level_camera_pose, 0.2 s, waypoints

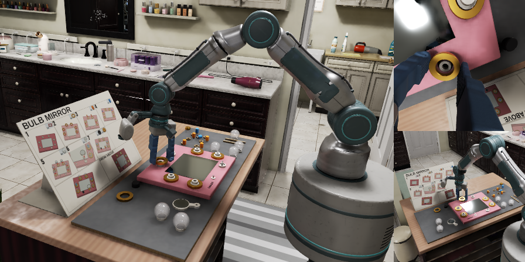R -120 546 1080, -9 100 -4, -87 -10 -47, 50. Base. Camera 609, 2 37 93, 100 -6 0
R470637520491600496413490453050 B500500500

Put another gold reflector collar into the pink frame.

R470638520492600496412491453043
